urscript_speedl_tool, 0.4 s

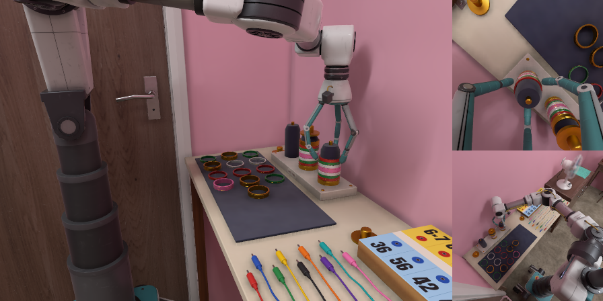R 271 312 845, 0 100 0, -50 0 87, 65, tips 0 -39 199, 33 20 199, -33 19 199. Base. Camera 416, -1 32 95, 100 4 0

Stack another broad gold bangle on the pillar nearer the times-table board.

speedl(in_tool([0.067, 0.030, -0.121, 0.00, 0.00, 0.00]), a=5)
rq_move(168)
set_thumb([0.000, 0.002, 0.001])
set_index([-0.003, -0.003, 0.000])
set_middle([0.003, -0.001, 0.000])
set_base([0.000, 0.000, 0.000])
